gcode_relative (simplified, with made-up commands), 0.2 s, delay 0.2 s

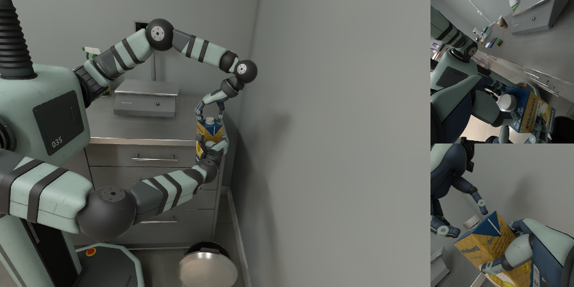R 501 224 1003, -50 86 -9, 86 51 0, 66, tips 12 -3 104, 17 76 106, 3 76 105, -11 77 102. L 492 238 1075, -1 0 -100, 100 0 -1, 50, tips 15 -9 104, 19 -71 105, 3 -72 105, -10 -67 103. Camera 545 -480 1395, -3 86 -50, 99 9 9

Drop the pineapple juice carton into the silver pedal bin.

T1 G91 G1 X0.0 Y0.0 Z0.0 A0.0 B0.0 C0.0 S51.1
T2 G91 G1 X0.0 Y0.0 Z0.0 A0.0 B0.0 C0.0 S59.6
T2 M100 (index) -0.7 1.0 -0.1
